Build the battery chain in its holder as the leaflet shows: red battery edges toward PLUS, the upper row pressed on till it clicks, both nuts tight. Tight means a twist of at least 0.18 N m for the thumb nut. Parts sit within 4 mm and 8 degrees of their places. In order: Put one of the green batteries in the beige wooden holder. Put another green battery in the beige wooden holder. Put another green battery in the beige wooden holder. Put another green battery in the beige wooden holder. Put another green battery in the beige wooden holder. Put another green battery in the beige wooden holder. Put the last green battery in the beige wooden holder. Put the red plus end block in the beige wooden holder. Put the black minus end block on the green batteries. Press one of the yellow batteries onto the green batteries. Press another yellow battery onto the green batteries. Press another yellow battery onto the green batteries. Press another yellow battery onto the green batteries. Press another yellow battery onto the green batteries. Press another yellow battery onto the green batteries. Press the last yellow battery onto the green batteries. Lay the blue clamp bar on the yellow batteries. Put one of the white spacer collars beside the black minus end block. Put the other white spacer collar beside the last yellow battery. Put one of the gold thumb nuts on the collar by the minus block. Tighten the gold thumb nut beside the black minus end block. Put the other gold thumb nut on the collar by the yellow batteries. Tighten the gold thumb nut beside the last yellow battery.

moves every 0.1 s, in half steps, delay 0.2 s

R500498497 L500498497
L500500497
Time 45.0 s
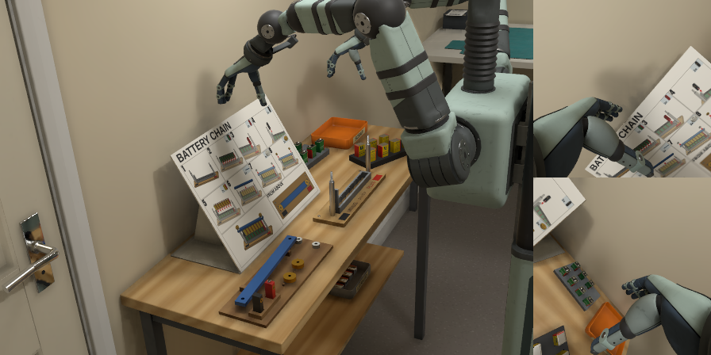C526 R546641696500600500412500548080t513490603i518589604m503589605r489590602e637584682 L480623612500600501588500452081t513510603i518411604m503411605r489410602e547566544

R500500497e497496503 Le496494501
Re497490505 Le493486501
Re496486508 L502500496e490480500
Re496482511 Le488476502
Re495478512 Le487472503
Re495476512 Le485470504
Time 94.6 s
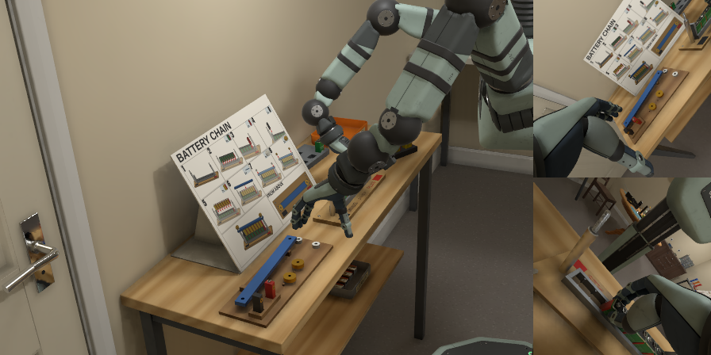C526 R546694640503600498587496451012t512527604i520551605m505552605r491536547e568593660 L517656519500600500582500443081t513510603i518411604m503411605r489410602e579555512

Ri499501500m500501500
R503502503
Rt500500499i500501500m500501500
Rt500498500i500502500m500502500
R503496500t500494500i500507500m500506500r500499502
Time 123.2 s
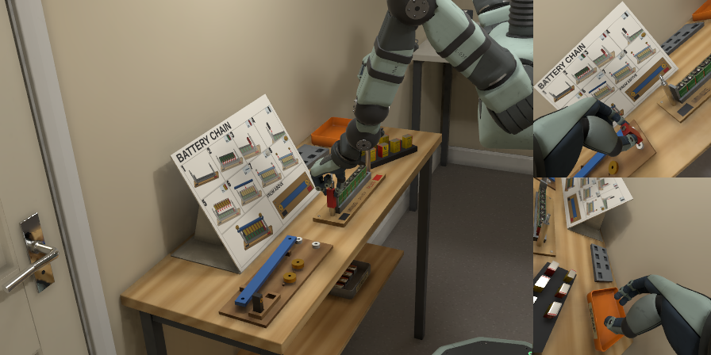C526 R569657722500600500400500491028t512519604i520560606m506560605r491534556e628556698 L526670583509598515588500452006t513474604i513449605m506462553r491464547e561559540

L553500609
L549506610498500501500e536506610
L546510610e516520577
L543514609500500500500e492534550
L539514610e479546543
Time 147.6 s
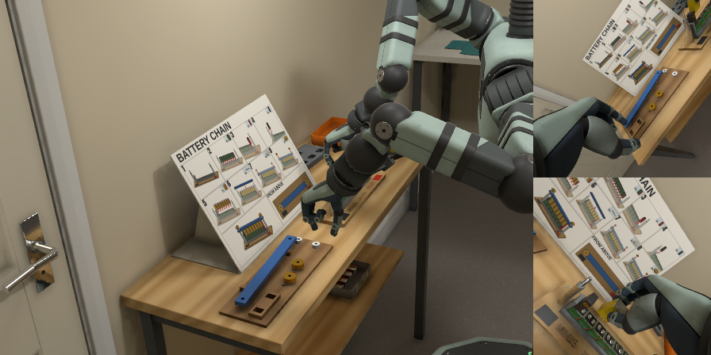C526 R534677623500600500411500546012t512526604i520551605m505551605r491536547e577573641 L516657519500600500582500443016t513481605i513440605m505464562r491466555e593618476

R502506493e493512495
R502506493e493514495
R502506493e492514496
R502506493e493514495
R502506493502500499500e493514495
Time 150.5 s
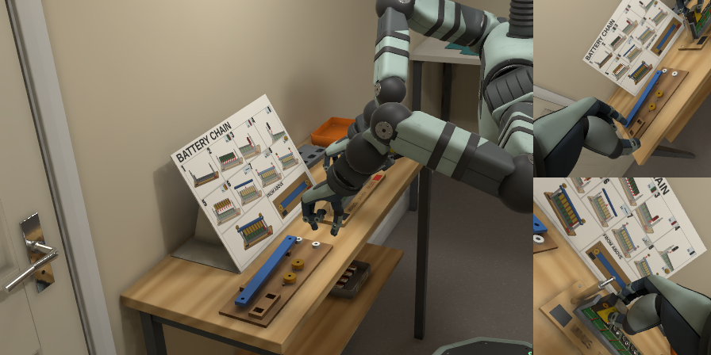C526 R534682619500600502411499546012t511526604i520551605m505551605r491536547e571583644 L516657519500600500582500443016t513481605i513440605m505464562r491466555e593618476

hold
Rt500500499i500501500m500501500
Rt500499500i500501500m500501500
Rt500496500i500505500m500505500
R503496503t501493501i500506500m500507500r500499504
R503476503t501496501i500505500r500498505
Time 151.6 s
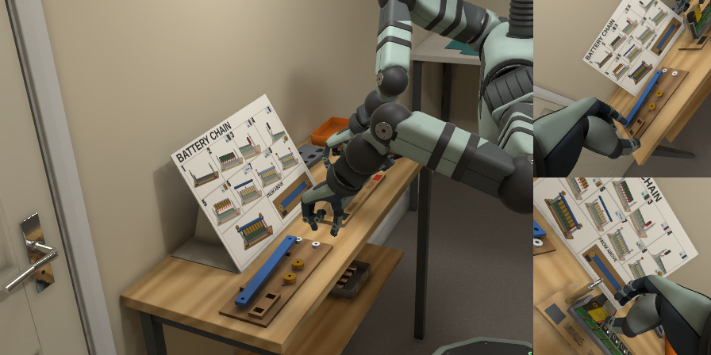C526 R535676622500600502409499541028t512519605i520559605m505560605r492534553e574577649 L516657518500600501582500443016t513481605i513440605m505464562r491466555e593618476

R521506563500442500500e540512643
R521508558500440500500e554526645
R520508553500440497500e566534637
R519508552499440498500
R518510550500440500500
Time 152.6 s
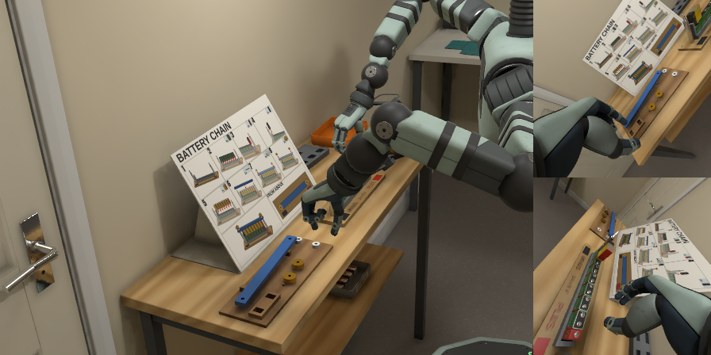C526 R544678653500600500420500440030t512518604i520560605m505561606r492534555e603585709 L517656519500600501582500443016t513481605i513440605m505464562r491466555e593618476

R517508546499440498500
R517508546499440498500e489508496
R516508549502442499500
R516506549502442499500
R516506549500440500500
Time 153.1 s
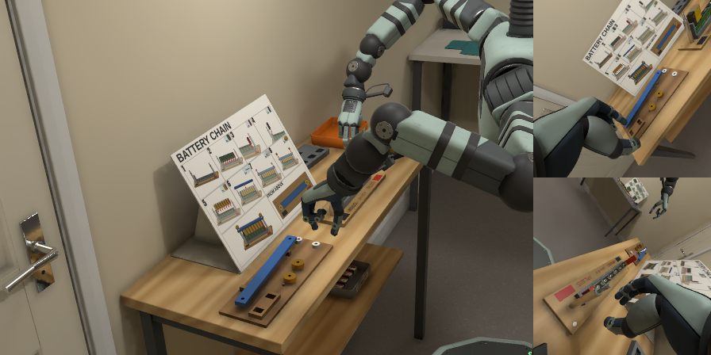C526 R548680666500600499466499406030t512518604i520560605m505561606r492534555e606587711 L517657519500600500582500443016t513481605i513440605m505464562r491466555e593618476

R517508553500440500500
R518510557502442499500
R518510560502442499500
R519512562500446500500
R520514559500454500500
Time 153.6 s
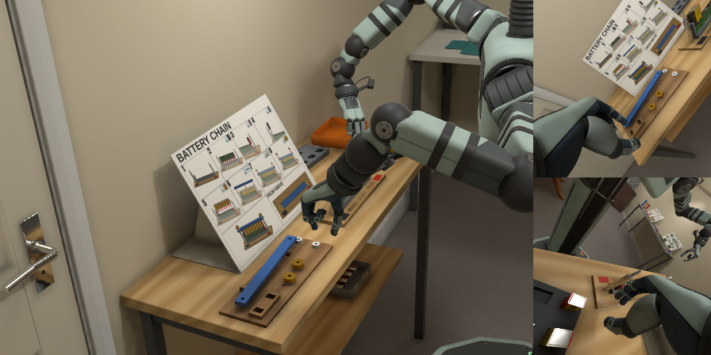C526 R552682680500600499521499402030t512518604i520560605m505561606r492534555e596585704 L516657519500600500582500443016t513481605i513440605m505464562r491466555e593619476

R515518544502468499500
R510518528503482500500
R507512515
hold
R503500500500500500500
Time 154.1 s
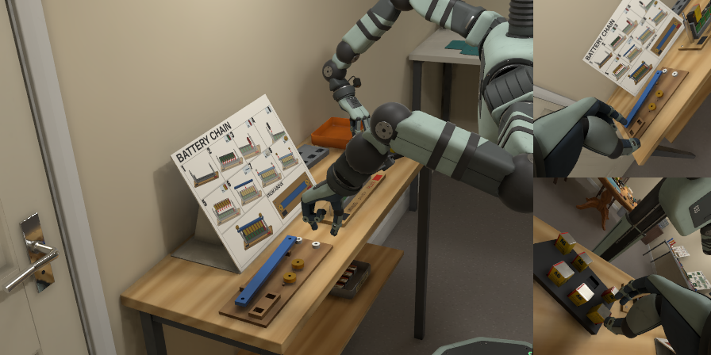C526 R556687694501600500555499417030t512518604i520560605m505561606r492534555e588587697 L516657519500600500582500443016t513481605i513440605m505464562r491466555e593619476

R503500500
R503502500
R502512499
R500522497500502500500
R500526500e488520495
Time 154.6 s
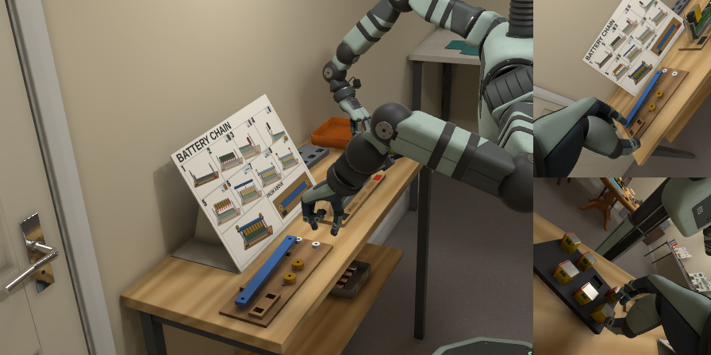C526 R556688694500600500556500417030t512518604i520560605m505561606r492534555e587588697 L516657519500600500582500443016t513481605i513440605m505464562r491466555e593619476

R501526502e486520493
R503520500
R503514500t500502500i500499500m500498500
R503508500t500506500i500495500m500494500
R503504500t500509500i500492500m500491500
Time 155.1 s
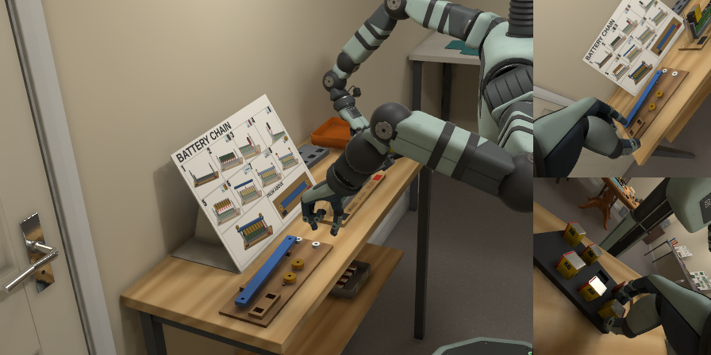C526 R556695694501600500555500417030t512518604i520560605m505561605r492534555e585593697 L516657519500600500582500443016t513481605i513440605m505464562r491466555e593618476

Rt500505500i500495500m500494500
Rt500504500i500495500m500494500
Rt500501500i500499500m500499500
R503496500t502515495i499493498m500493497r500500499
R503484500t504529487i498487495m499487493r500500497
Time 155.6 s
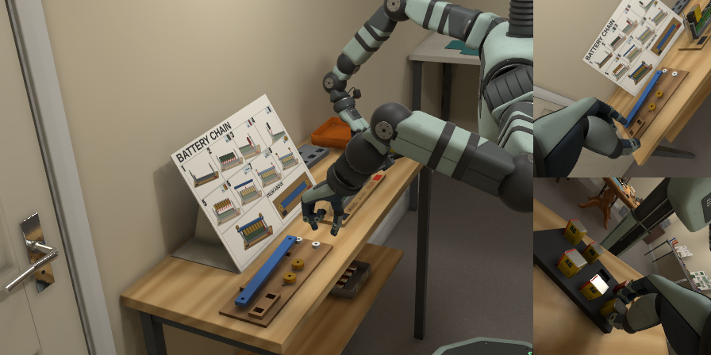C526 R556696694501600500555500417015t512525605i520553606m505552606r492534555e585594697 L516657519500600500582500443016t513481605i513440605m505464562r491466555e593619476

R502468499t504531485i498485494m499485492
R498450488498506501500t503528487r500500498
R495440475498516501500m499485492r500500498
R493442459500536500500t503526488m499485493r500500498
R491452448500552500500t502524490i498487495m500487494r500500498
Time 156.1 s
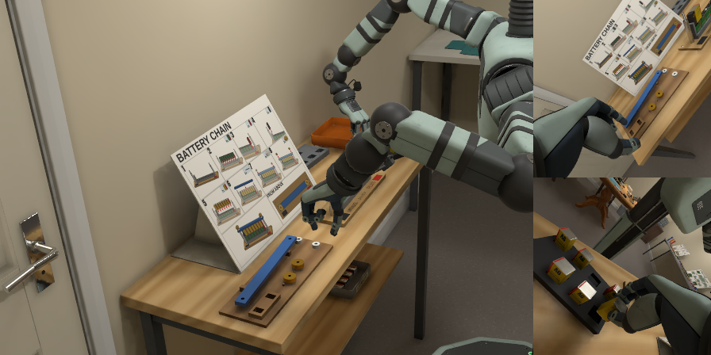C526 R555687692500600499552499415011t513528604i520552605m505552605r492534552e587588697 L516657519500600500582500443016t513481605i513440605m505464562r491466555e593618476

R490460446498560501500t502523490m500488494r500500498
R489468449498562501500t502521492i498489496m499488495r500501498
R489474452497560500500t502520492m499489495r500501498
R490478454499560498500t502519492i498490496r500501498
R492480455500562500500t502519493i499490497m500490495
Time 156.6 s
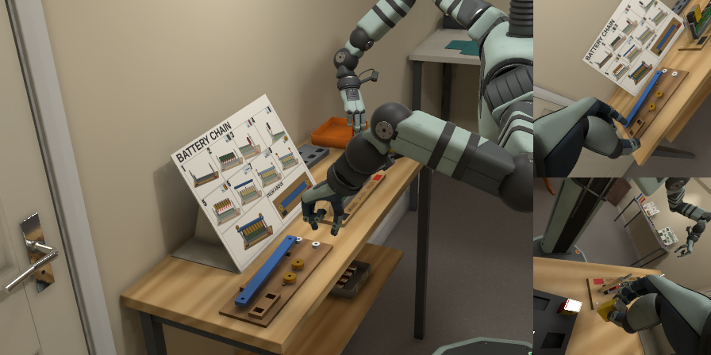C526 R552676678500600500503500400012t513527604i520552605m505552605r492535549e600579704 L517656519500600500582500443016t513481605i513440605m505464562r491466555e593618476

R492482455498562501500r500501499e538500521
R492484455498560501500t502521492i499489496m500489495e527502514
R490488456500560500500e514496504
R490490456500562500500
R490492456500562500500t502520493i498491497
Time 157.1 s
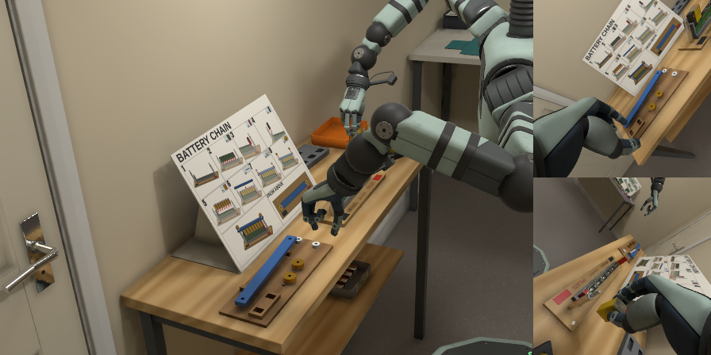C526 R549671665500600500447500415012t513527604i520551605m506551605r492536547e611578709 L517657519500600500582500443016t513481605i513440605m505464562r491466555e593619476

R490494456498560501500
R492496455500560503500
R490500454501562502500
R489502452500562500500t502519493m498490496
R489504452498562501500
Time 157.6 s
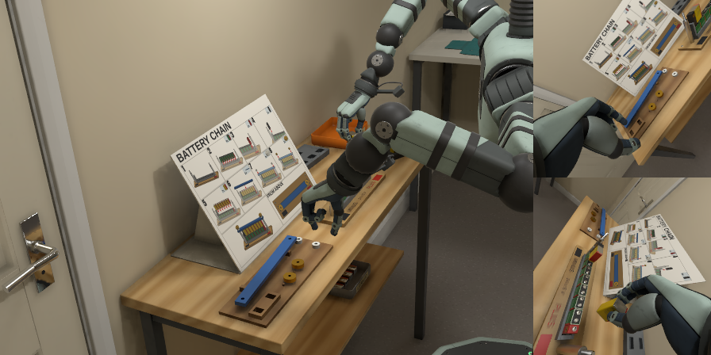C526 R546670652500600500407500464012t512527604i520551605m506551605r492536547e602571699 L517656519500600500582500443016t513481605i513440605m505464562r491466555e592619476

R488506450498562501500
R487510446498562501500
R487514443498562501500
R487518440498558501500
R487520443498552501500
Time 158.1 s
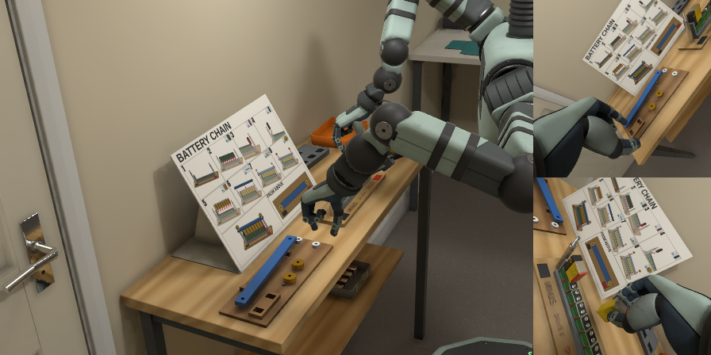C526 R542673638501600500401501516012t513527604i519552605m505551605r492536547e585565671 L516657519500600500582500443016t513481605i513440605m505464562r491466555e593619476

R491524458498536501500
R497524477501518502500
R500514490501508502500
R502504499
hold
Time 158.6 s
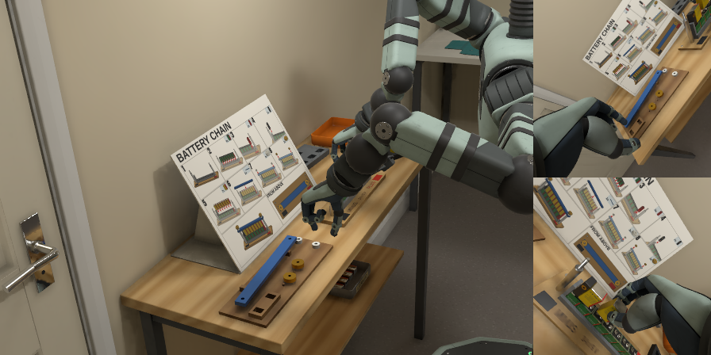C526 R539679627500600500412500548012t513527604i519552605m505551605r492536547e577572643 L516657519500600500582500443016t513481605i513440605m505464562r491466555e592618476

hold
hold
R500500497498496501500e493508511
R498504494498494501500e490512510
R496506495498494501500e492512506
R497504497498496501500e494510505
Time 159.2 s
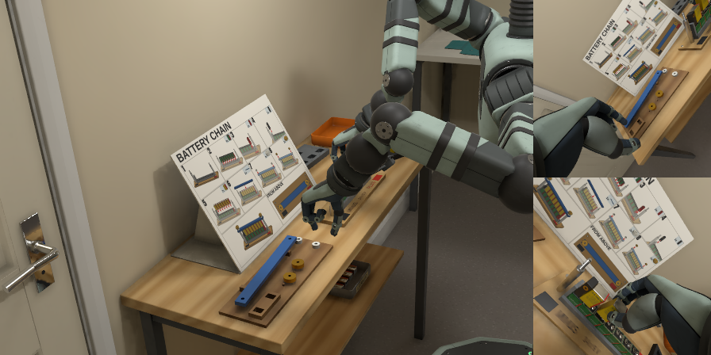C526 R539679626500600500412500548012t513527604i519552605m505551605r492536547e576574643 L516657519500600501582500443016t513481605i513440605m505464562r491466555e592618476

R500506497498498501500t501519493i499491497e492512506
R502508499e491516508
R501508502e491516505
R501508502
R503508500
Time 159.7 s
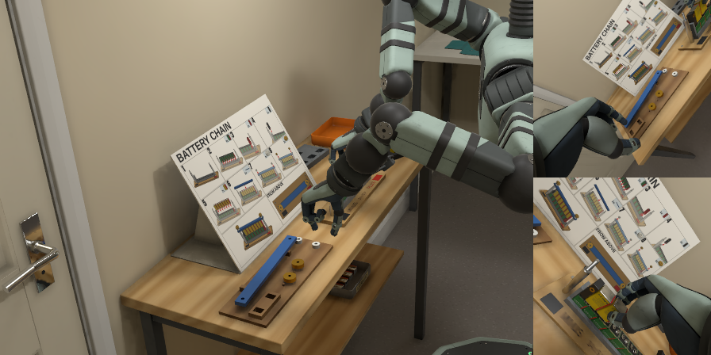C526 R538682625499600499411500545012t512527604i520552605m505551605r492536547e574577645 L516657519500600500582500443016t513481605i513440605m505464562r491466555e593618476

R504512502
hold
hold
Rt501520492m500490495
R503510500
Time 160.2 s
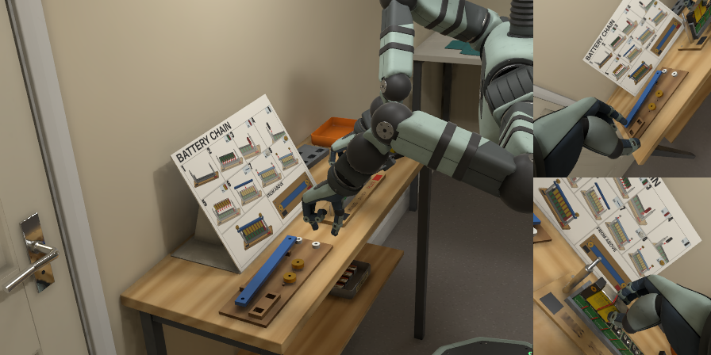C526 R538683625498600499411499545012t512527604i520552605m505551605r492536547e573578645 L517657519500600501582500443016t513481605i513440605m505464562r491466555e592618476

Rt501518494i499492497m500491496
R504504502t501508498i500497499m500496499
R504500502t501500500i500501500m499500500
R503500500t500499500m499501500
Ri500501500
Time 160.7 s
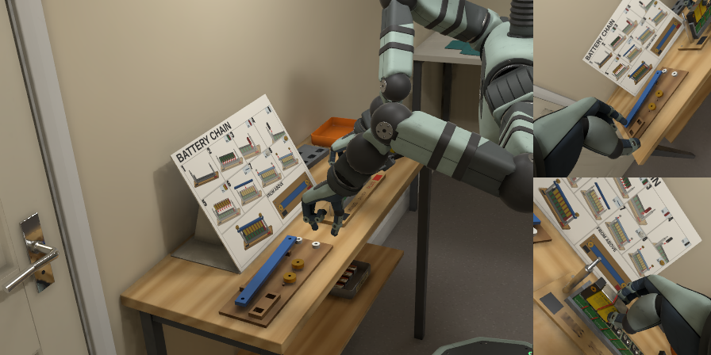C526 R538683625499600499411499545013t512526604i520552605m505552605r492536547e573578645 L517657519500600500582500443016t513481605i513440605m505464562r491466555e592618476

Rt500499500i500501500m500501500
Rt500499500i500503500m500502500
Rt500495500i500506500m500507500r500499502
R504498502m501506500r500499504
R504486502t501496500r500498505
R501468502r500499505
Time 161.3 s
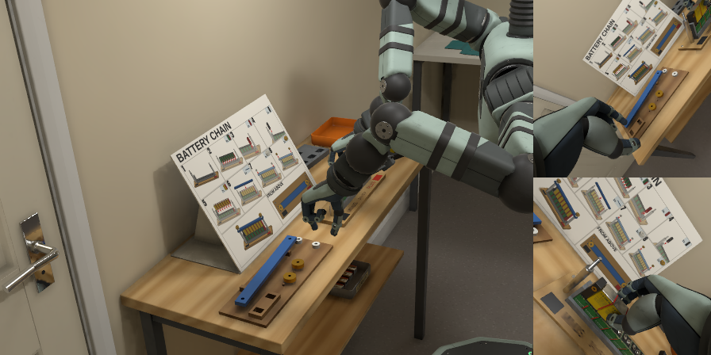C526 R538683625499600499411500545023t512522604i520557605m504557605r492535548e574578645 L516657519500600500582500443016t513481605i513440605m505464562r491466555e593618476

R503454500r500499504
R503446500r500500503
R504446502
R503450503
R501458502
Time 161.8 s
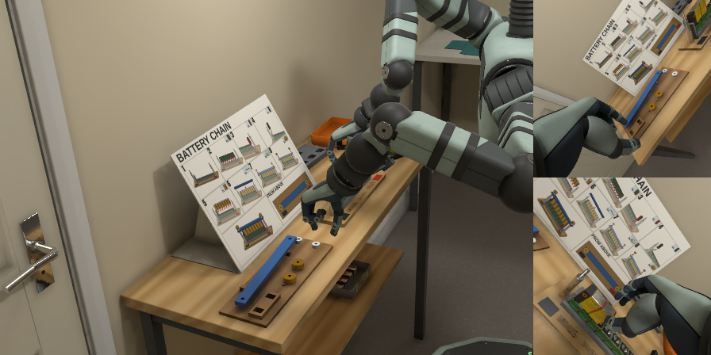C526 R538674625499600499411499545028t513519604i520559605m505559605r492534555e577571647 L516657519500600500582500443016t513481605i513440605m505464562r491466555e593618476

R503468500
R503482500
hold
hold
hold
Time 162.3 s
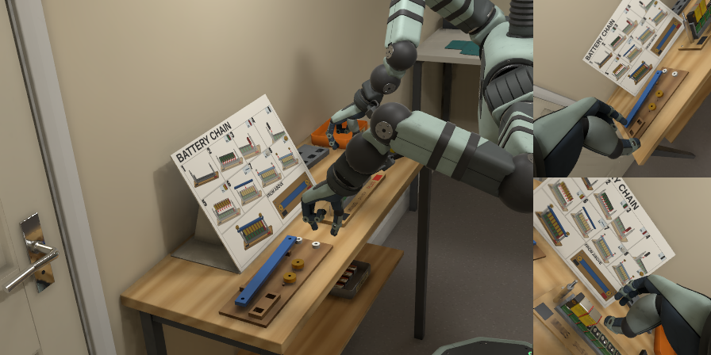C526 R538664625499600499411499545028t513519604i520559605m505560605r492534555e582564650 L516657519500600500582500443016t513481605i513440605m505464562r491466555e593618476

hold
hold
R503498503
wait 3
B500503499
B500510496
B500518493
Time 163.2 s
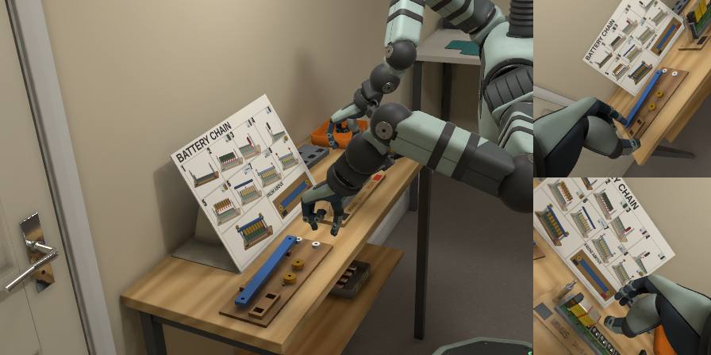C526 R538664625499600499411499545028t513519604i520559605m505560605r492534555e582564650 L516657519500600500582500443016t513481605i513440605m505464562r491466555e593618476

R502500496 B501525490
B501532487
B501539484
B502544482
B502549481
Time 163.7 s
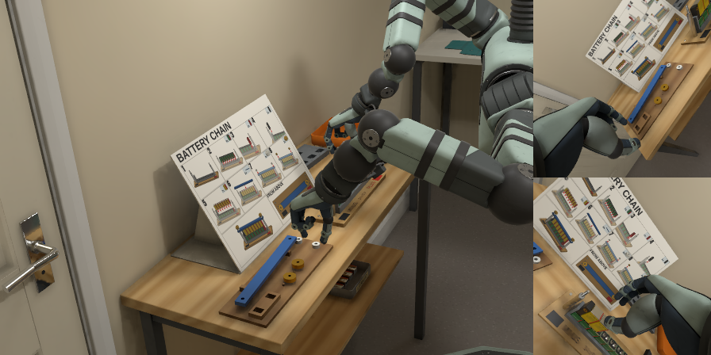C526 R535664615499600499413499549028t513519604i520559605m505560605r492534555e580564637 L509657510500600500580500439016t513481605i513440605m505464562r491466555e583618463

B502553479
B502555477
B502557477
B502558477
B502557477
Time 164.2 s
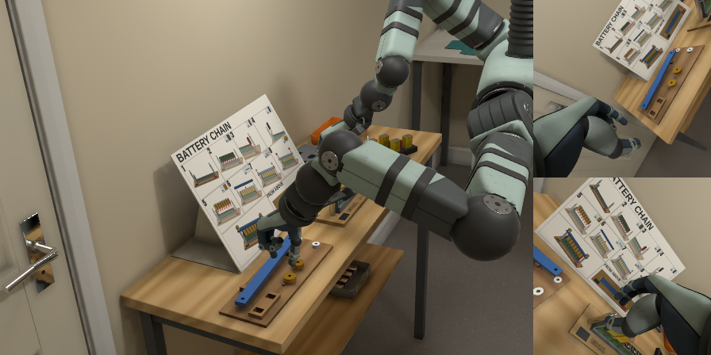C526 R529664597499600499417499555028t513519604i520559605m505560605r492534555e576564620 L495657494500600501575500434016t513481605i513440605m505464562r491466555e567618446

B502555478
B502552479
B502549480
B502544482
B502538485
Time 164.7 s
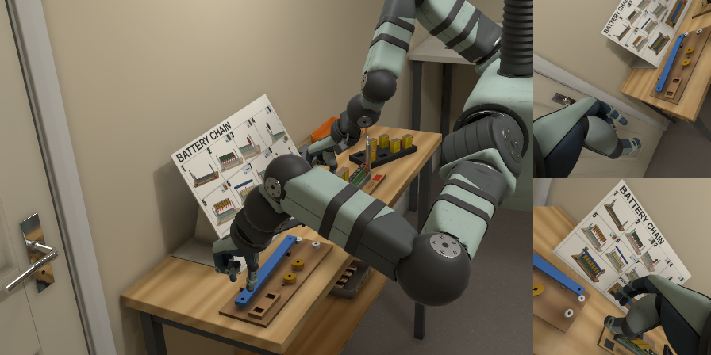C526 R520664578499600499422499562028t513519604i520559605m505560605r492534555e569564596 L477657478500600501569500428016t513481605i513440605m505464562r491466555e545618423

B501532487
B500525490
B500517493
B500509496
hold
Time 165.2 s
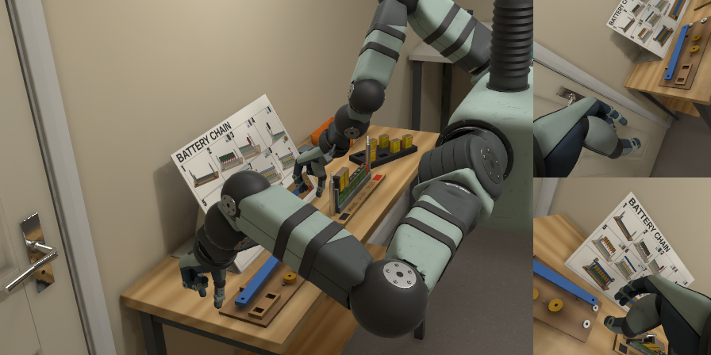C526 R514664567499600499425499566028t513519604i520559605m505560605r492534555e564564581 L466657469500600501565500424016t513481605i513440605m505464562r491466555e530618410

hold
hold
hold
hold
R511496520t500499500i500501500m500501500
